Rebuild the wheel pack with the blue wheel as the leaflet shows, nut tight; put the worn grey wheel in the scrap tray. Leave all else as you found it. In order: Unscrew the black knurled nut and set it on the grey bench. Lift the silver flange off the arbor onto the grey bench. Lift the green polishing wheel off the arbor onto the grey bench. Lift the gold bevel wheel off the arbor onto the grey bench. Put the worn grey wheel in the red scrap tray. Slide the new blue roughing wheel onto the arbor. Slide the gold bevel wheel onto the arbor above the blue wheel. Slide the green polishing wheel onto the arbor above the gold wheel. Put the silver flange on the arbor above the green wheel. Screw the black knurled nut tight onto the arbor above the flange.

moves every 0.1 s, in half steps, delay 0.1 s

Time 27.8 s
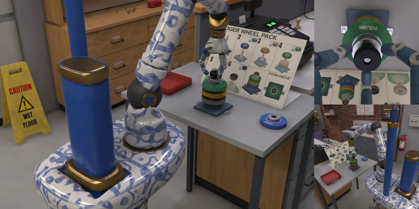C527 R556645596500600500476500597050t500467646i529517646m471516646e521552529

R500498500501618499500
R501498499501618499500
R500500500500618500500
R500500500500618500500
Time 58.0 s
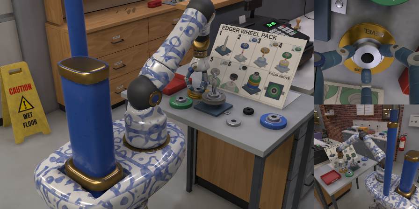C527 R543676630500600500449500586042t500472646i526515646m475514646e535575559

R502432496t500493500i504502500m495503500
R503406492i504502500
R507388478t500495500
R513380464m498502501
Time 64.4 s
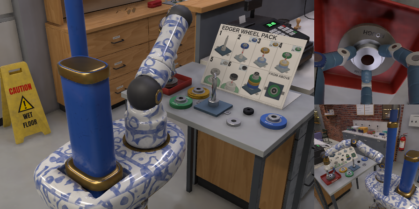C527 R508675656500600500449500586038t500474645i525514646m476514646e518586579

hold
R500500500
Ri478489490m519489491
R501502499t500510496i483492493m515492493
R501500499t500504499i494497498m505497498
R500498500501500499500t500499500i501500500m500501500
R500492500t500499500i501500500m499501500
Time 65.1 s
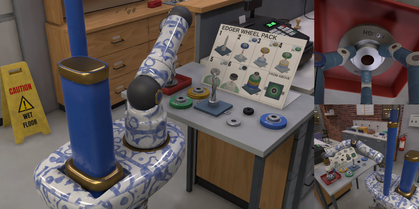C527 R508677656500600500449500586039t500474646i525514646m476514646e519586580

R499484499t500498500i501501500m499501500
R499470499t500498500i501501500m498501500
R503456497t500494500i505503500m495503500
R509432492t500493500m495503500
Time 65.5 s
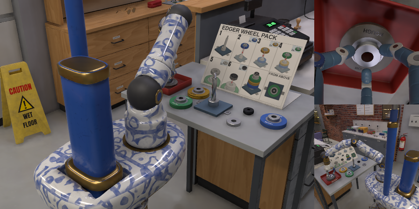C527 R508674656500600501449500586043t500471646i527515646m474515646e518584579

R518412481i504503500m495503500
R537406464
R557412446t500498500
R571426433
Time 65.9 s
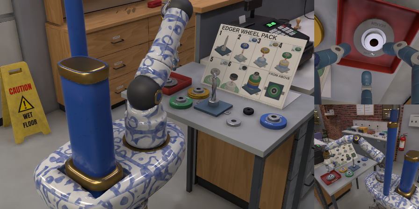C527 R512656652501600501449499586056t500464646i532518646m469518646e519576571

R578438425e529456428
R585452421e529462428
R588460418
R589468417
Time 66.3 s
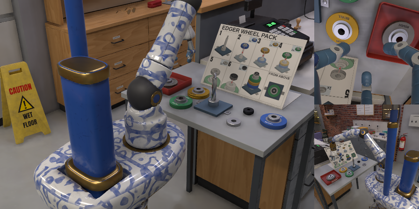C527 R529643637501600501449499586058t500463646i532519646m468518646e524565556

R589476414
R592484414
R591488415
R591492415
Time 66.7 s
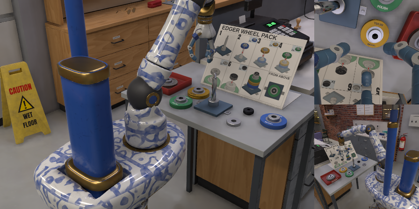C527 R549637619500600502449499586058t500463646i532519646m468518646e527558541

R589498414
R589502414e522500456
R592506414
R592512414499500501500
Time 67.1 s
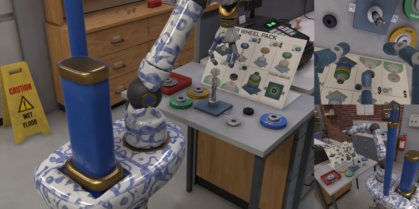C527 R568636601500600501449499586058t500463646i532519646m468518646e530557530

R589518417
R589524417
R588532418
R583542419
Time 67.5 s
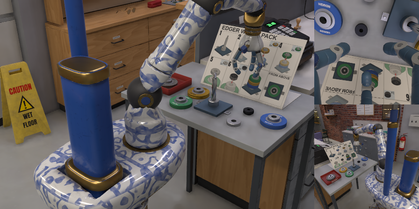C527 R589640583499600501449499586058t500463646i532519646m468518646e537559523

R580550425
R570562434
R555570450
R533564471
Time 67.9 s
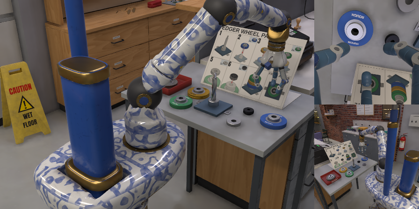C527 R606651567499600501449499586058t500463646i532519646m468518646e546566517

R515550487
R503530494
hold
hold
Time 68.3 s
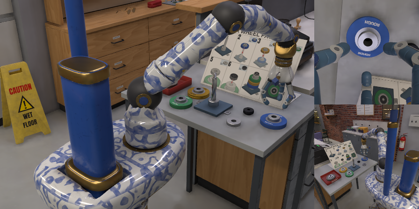C527 R611662563499600501449499586058t500463646i532519646m468518646e550570516

hold
R497516503i498499500m501499500
R496536504499500499500t500506499i491495498m508495498
R497556503t500501500i498499500m502499500e518520500
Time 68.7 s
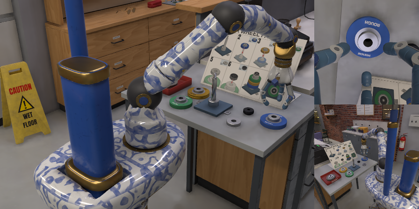C527 R610663563500600501449499586058t500463646i532518646m468518646e551571516

R496566501t500507499i491495498m509495498
R497554500t500498501i504502501m497502501
R499534501t500500501i500500501m500500501
R500516500t500502501i498499501m502499501
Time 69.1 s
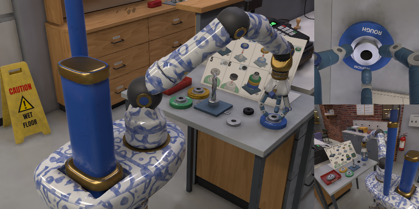C527 R610676564500600500449500586044t500468645i525515645m474515645e554575517

Ri497498501m503499501
Rt500504500i496498500m504498500
Rt500505500
R500500500t500505499i493496498m506496498
